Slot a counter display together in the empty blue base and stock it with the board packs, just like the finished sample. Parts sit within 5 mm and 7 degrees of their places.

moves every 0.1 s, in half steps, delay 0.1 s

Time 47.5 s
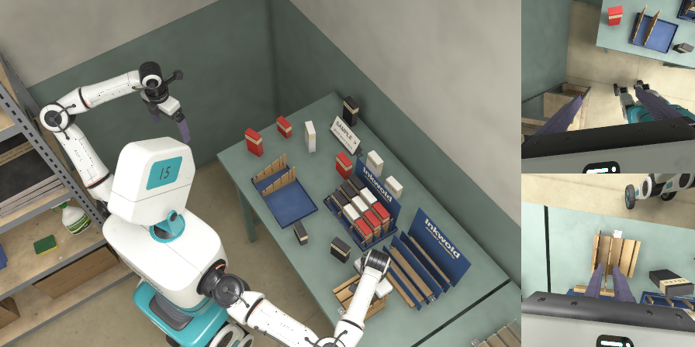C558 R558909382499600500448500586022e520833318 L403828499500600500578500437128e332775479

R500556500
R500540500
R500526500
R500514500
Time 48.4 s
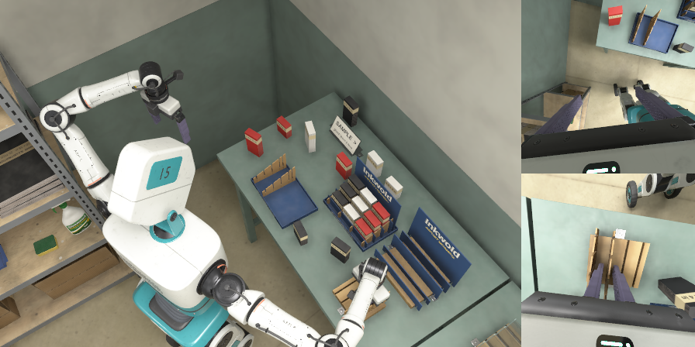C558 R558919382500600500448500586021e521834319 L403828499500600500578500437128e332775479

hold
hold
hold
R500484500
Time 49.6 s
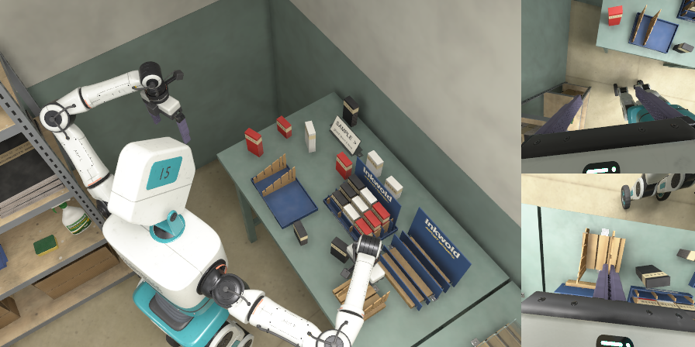C558 R550896396500600500448500586003e524831325 L403828499500600500578500437128e332775479

R450478590e529478565
R448486591e527476571
R448490591e524476575
R448496591
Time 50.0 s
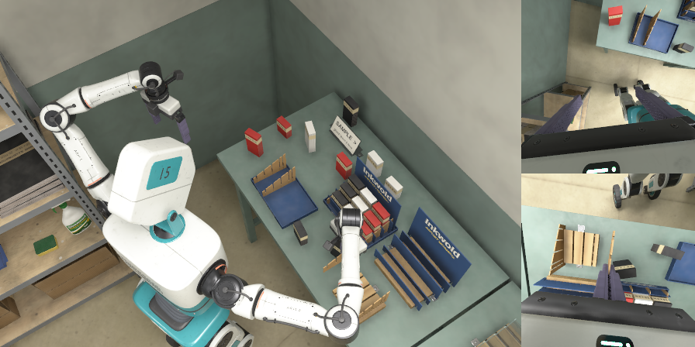C558 R539892415500600499449501586003e530826341 L403828499500600500578500437128e332775479

R448498593500502500500
R448502593
R448504591
R446506591
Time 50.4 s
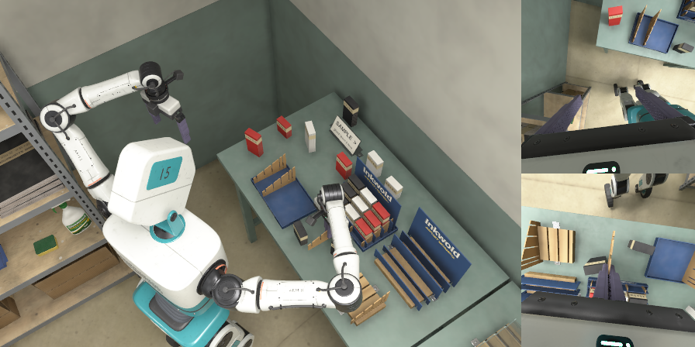C558 R527892435500600499450501587003e533823361 L403828499500600500578500437128e332775479

R446508591502502502500
R448512591
R450514590e482498589
R450518590e474498593
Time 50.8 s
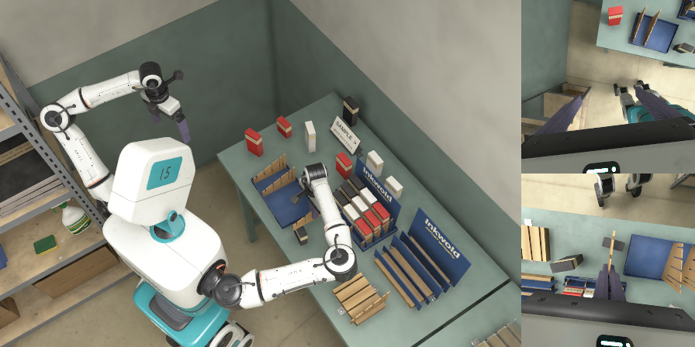C558 R516895455499600499451501587003e530823382 L403828499500600500578500437128e332775479

R450522590
R450528588502502498500
R450532586
R456540580
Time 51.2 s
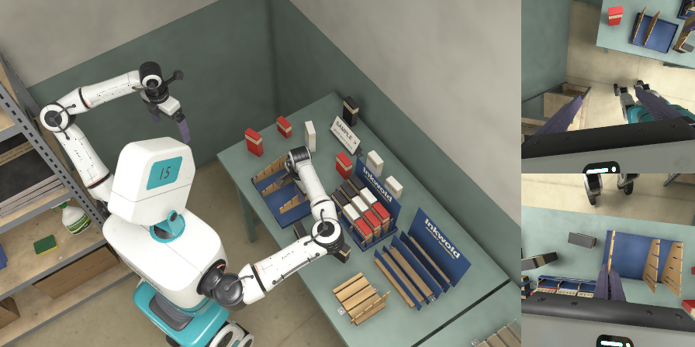C558 R504901474500600499452501588003e522825402 L403828499500600500578500437128e332775479

R461548568
R476548543
R491538522
R500520506
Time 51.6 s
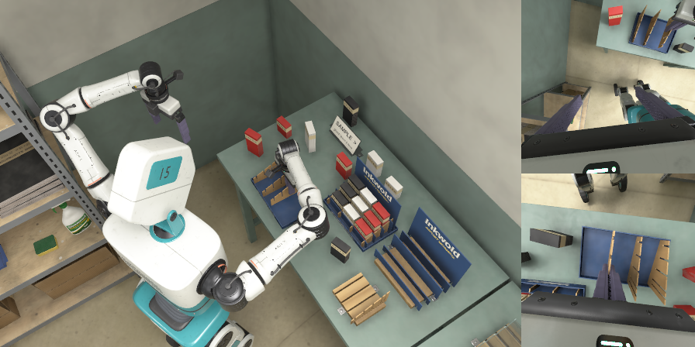C558 R498910484500600499452501588003e515831412 L403828499500600500578500437128e332775479

R500506500
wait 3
R500500500
hold
hold
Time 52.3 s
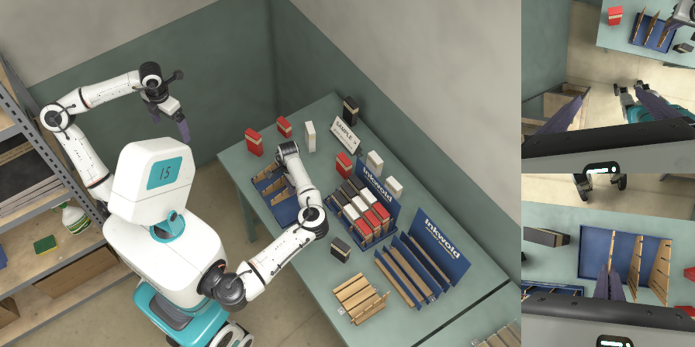C558 R498911484500600500452500588003e515832412 L403828499500600500578500437128e332775479

R498514500
R498528500502500502500
R500530500
R502526500
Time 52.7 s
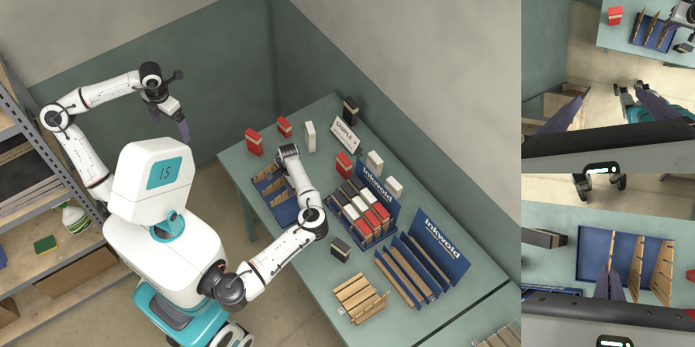C558 R498915484499600500452499588003e515834412 L403828499500600500578500437128e332775479

R500524500
R498520502
R500514502
R500510500
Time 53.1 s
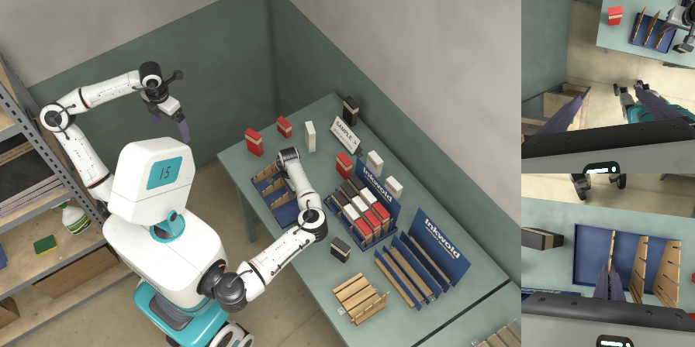C558 R498920485499600500452499588003e514836413 L403828499500600500578500437128e332775479

hold
hold
R500502500500500500510
R500502500500500500505
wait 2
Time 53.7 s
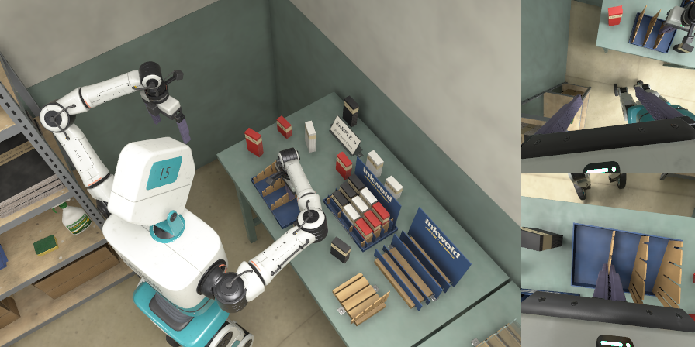C558 R498920485499600501452499588003e514837413 L403828499500600500578500437128e332775479

hold
hold
hold
hold
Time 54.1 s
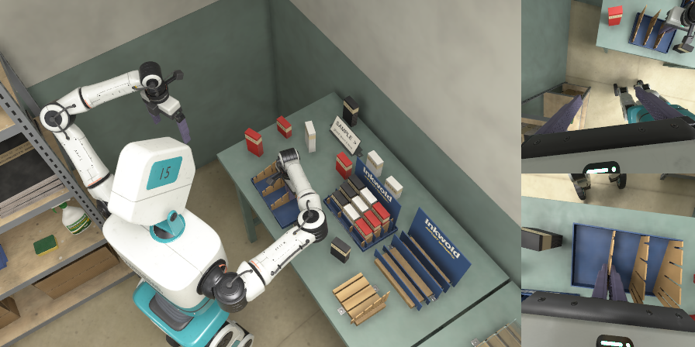C558 R498921485499600500452499588005e514837413 L403828499500600500578500437128e332775479

hold
hold
hold
hold
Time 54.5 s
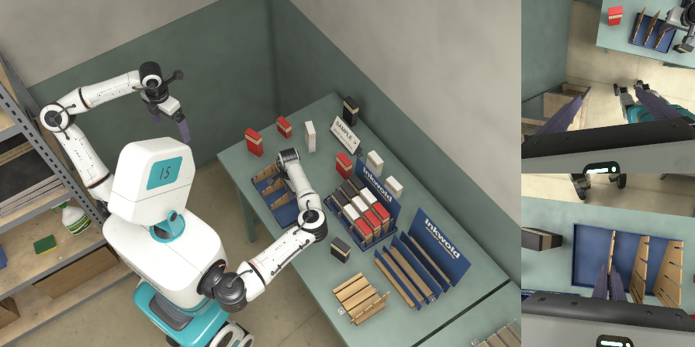C558 R498921485499600500452499588005e514837413 L403828499500600500578500437128e332775479

hold
hold
hold
hold
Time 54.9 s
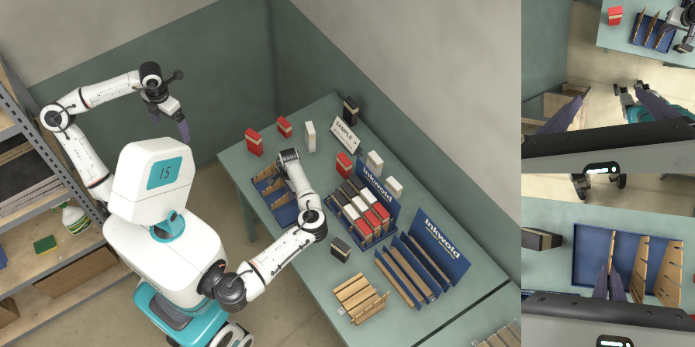C558 R498921485499600501452499588005e514837413 L403828499500600500578500437128e332775479

hold
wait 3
R500500500500500500510
hold
hold
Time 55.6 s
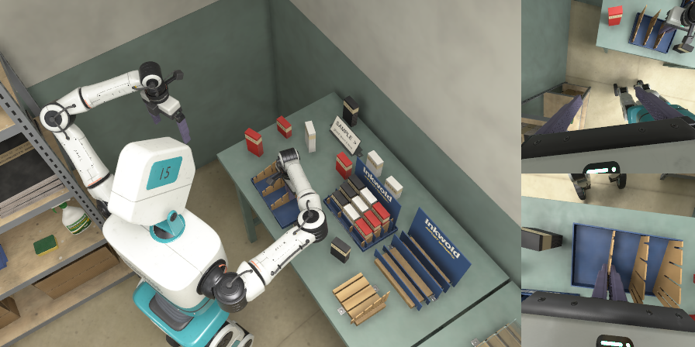C558 R498921485499600501452499588005e514837413 L403828499500600500578500437128e332775479

hold
hold
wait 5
R500484500
R500464500
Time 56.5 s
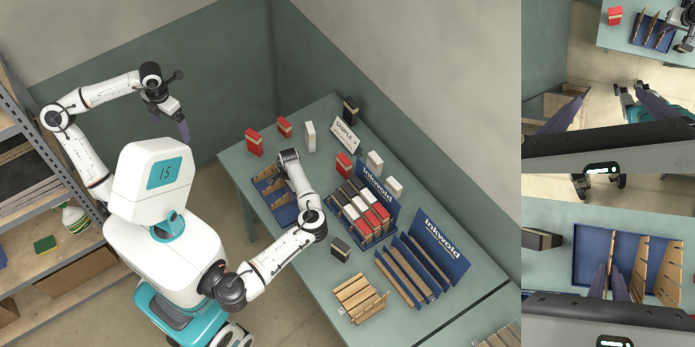C558 R498920485499600500452499588015e515836413 L403828499500600500578500437128e332775479

R500438500
R500422500
R500418498
R504426492
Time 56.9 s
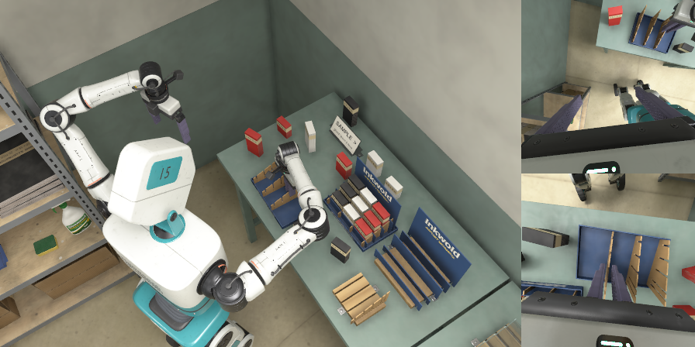C558 R498906485500600501452499587015e516829411 L403828499500600500578500437128e332775479

R519448469e519468473
R531472444e534474450
R544486426
R550492414500500500507
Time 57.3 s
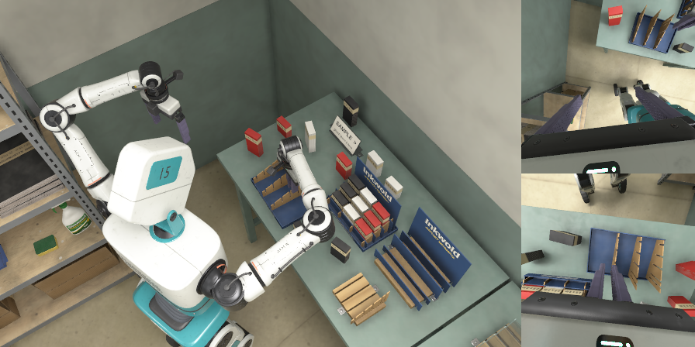C558 R503896476500600501452499587015e522823400 L403828499500600500578500437128e332775479

R552494409498498500500
R552498407
R552500407
R552500409
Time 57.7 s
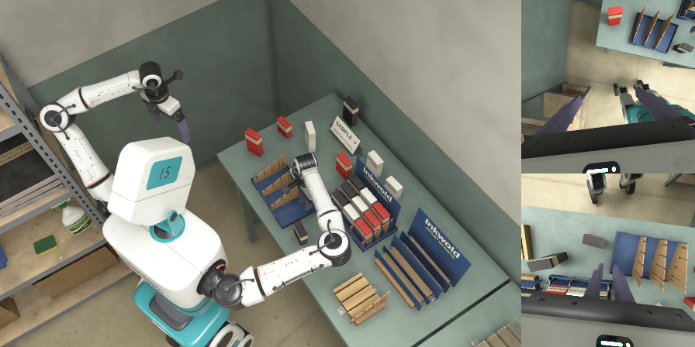C558 R514895457500600501451499587022e531823380 L403828499500600500578500437128e332775479

R554500409
R554502409
R552502407498498500500
R552502409e496502410
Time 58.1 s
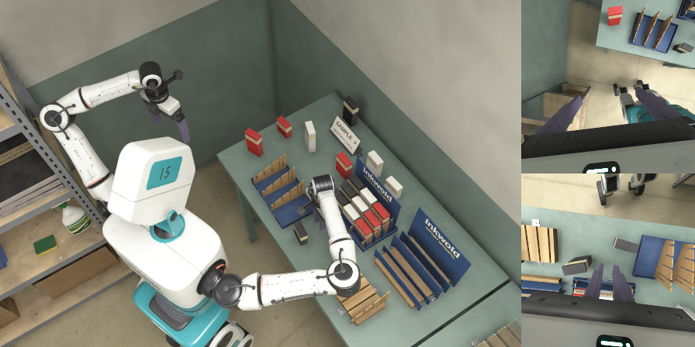C558 R526896437500600501451499587022e533825359 L403828499500600500578500437128e332775479

R552502409
R552504409
R552504409
R552504407498498500500
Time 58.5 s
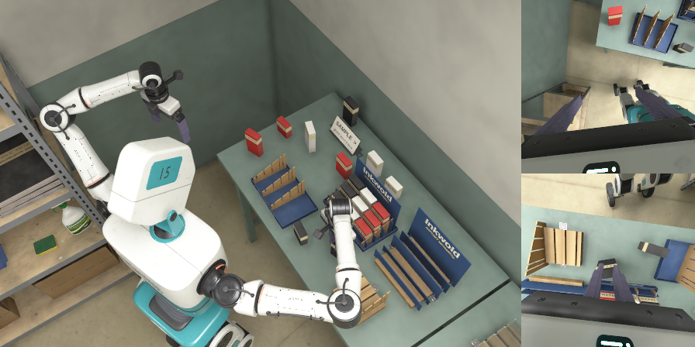C558 R538896417499600501450499587022e530828339 L403828499500600500578500437128e332775479

R552504409
R552504409
R552504409498500498500
R554504409
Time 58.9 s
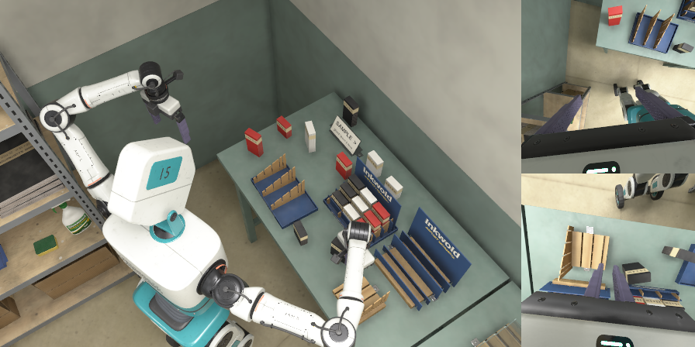C558 R549897397499600501449499586022e524831324 L403828499500600500578500437128e332775479

R552502409
R548502416
R537502434498498500500
R524500457
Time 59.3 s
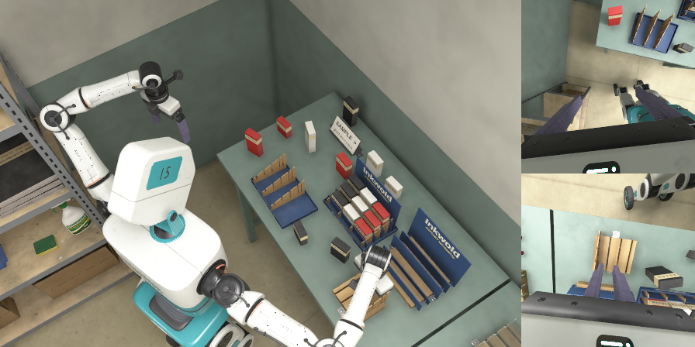C558 R560897378500600500449500586022e518833315 L403828499500600500578500437128e332775479

R513500479
hold
hold
hold
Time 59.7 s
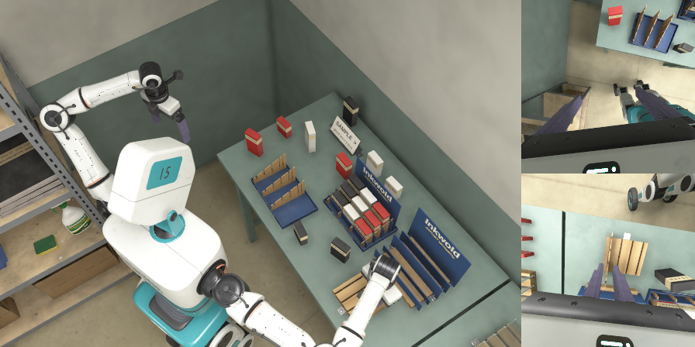C558 R562897374500600500448500586022e518833314 L403828499500600500578500437128e332775479

hold
R500514502
R502534502502500498500
R502558502
